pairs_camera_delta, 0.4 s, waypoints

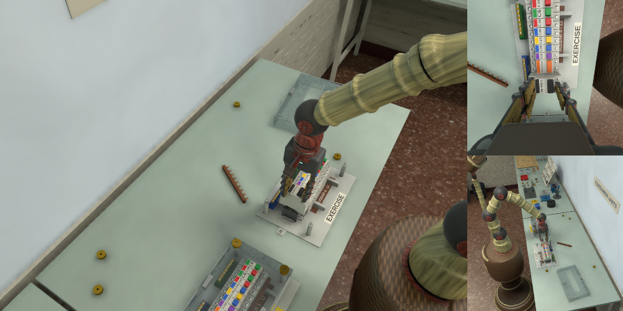R 174 100 1060, -1 67 74, 85 40 -34, 43. Base. Camera 975, 0 -67 -74

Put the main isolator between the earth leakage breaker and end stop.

position x=+0 y=+14 z=+17 rotation rx=+0.4 ry=+0.2 rz=-0.2 grip=-10 | base forward=+0 left=+0 turn_left=+0.0
